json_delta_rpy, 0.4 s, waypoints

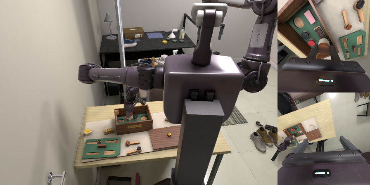R 476 -121 1457, 0 0 -100, 0 -100 0, 110. L 297 363 977, 5 14 -99, -94 35 0, 41. Base. Camera -655 174 1878, 80 10 -60, 10 -99 -3

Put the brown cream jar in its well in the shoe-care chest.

{"right": {"position": {"x": 0.6, "y": -0.7, "z": -0.3}}, "left": {"position": {"x": 56.1, "y": 65.8, "z": -46.3}, "rotation": {"roll": 0.1, "pitch": -0.3, "yaw": 8.1}, "grip": 0.28}}
